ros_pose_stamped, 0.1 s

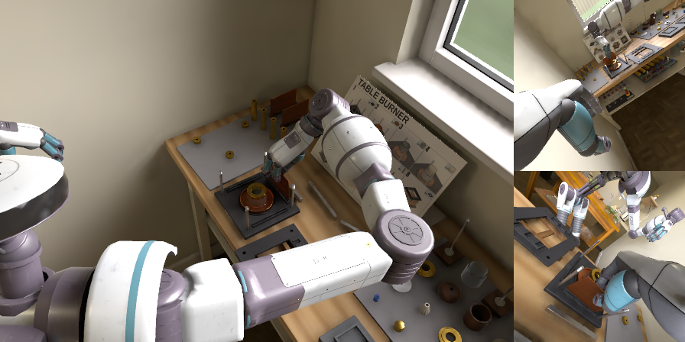R 633 -432 99, 15 20 -97, -54 83 9, 0, tips 22 49 153, 33 66 155, 9 66 154. L 501 170 257, 1 0 -100, -49 87 0, 58, tips 21 -19 153, 30 -97 154, 6 -97 155. Base. Camera -247 -382 1100, 66 1 -75, 1 -100 0
right_pose: {position: {x: 0.6334, y: -0.4316, z: 0.0991}, orientation: {x: -0.277, y: 0.952, z: 0.076, w: 0.102}}
right_gripper: {position: 0.0000}
right_thumb: {thumb_x: 0.0217, thumb_y: 0.0486, thumb_z: 0.1525}
right_index: {index_x: 0.0332, index_y: 0.0657, index_z: 0.1545}
right_middle: {middle_x: 0.0094, middle_y: 0.0661, middle_z: 0.1538}
left_pose: {position: {x: 0.5010, y: 0.1696, z: 0.2572}, orientation: {x: -0.255, y: 0.967, z: -0.001, w: 0.003}}
left_gripper: {position: 0.0577}
left_thumb: {thumb_x: 0.0214, thumb_y: -0.0189, thumb_z: 0.1528}
left_index: {index_x: 0.0297, index_y: -0.0968, index_z: 0.1544}
left_middle: {middle_x: 0.0060, middle_y: -0.0972, middle_z: 0.1546}
base: {forward: 0.0000, left: 0.0000, turn_left: 0.000}

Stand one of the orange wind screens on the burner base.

right_pose: {position: {x: 0.6328, y: -0.4301, z: 0.0982}, orientation: {x: -0.277, y: 0.952, z: 0.076, w: 0.103}}
right_thumb: {thumb_x: 0.0258, thumb_y: 0.0771, thumb_z: 0.1401}
right_index: {index_x: 0.0298, index_y: 0.0503, index_z: 0.1477}
right_middle: {middle_x: 0.0079, middle_y: 0.0534, middle_z: 0.1471}
left_pose: {position: {x: 0.5011, y: 0.1697, z: 0.2572}, orientation: {x: -0.255, y: 0.967, z: -0.002, w: 0.003}}
left_thumb: {thumb_x: 0.0216, thumb_y: -0.0186, thumb_z: 0.1528}
left_index: {index_x: 0.0297, index_y: -0.0964, index_z: 0.1546}
left_middle: {middle_x: 0.0060, middle_y: -0.0969, middle_z: 0.1541}
